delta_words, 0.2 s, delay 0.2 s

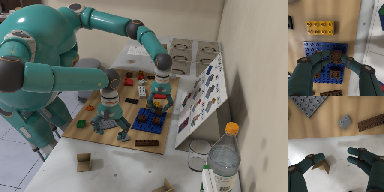R -96 659 782, -1 100 0, 98 1 -21, 52, tips 0 -35 133, 12 34 134, -12 34 134. L 100 694 1019, 0 100 1, 97 0 -24, 25, tips 0 20 144, 12 -22 146, -12 -22 146. Base. Camera 739, 2 52 85, 100 -4 0

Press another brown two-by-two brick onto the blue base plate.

Rt500500500i500500500m500500500 L right 1 down 1 away 1 tipleft 1 close 15t500473487i500523491m500523491 B500500500
